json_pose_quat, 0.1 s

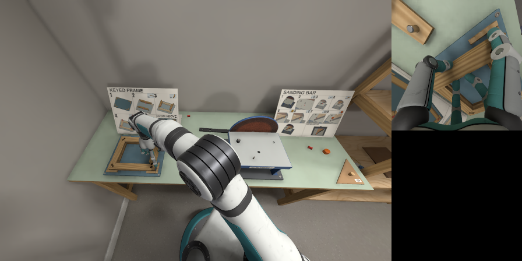R 136 648 63, 0 1 -100, -59 81 1, 34, tips 0 -26 146, 89 -29 145, 16 19 146, -16 19 146, -89 -29 145. Base. Camera -2 237 734, 47 37 -80, 62 -78 0
{"arm": {"position": [0.136, 0.648, 0.063], "rotation": [0.001, 0.311, -0.950, -0.003], "gripper": 0.034, "thumb": [0.000, -0.026, 0.146], "index": [0.089, -0.029, 0.145], "middle": [0.016, 0.019, 0.146], "ring": [-0.016, 0.019, 0.146], "little": [-0.089, -0.029, 0.145]}, "base": [0.000, 0.000, 0.000]}

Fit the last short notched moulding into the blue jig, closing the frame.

{"arm": {"position": [0.136, 0.647, 0.062], "rotation": [-0.002, 0.311, -0.950, -0.008], "gripper": 0.019, "thumb": [0.000, -0.012, 0.140], "middle": [0.012, 0.011, 0.142], "ring": [-0.013, 0.011, 0.142], "little": [-0.089, -0.029, 0.146]}}
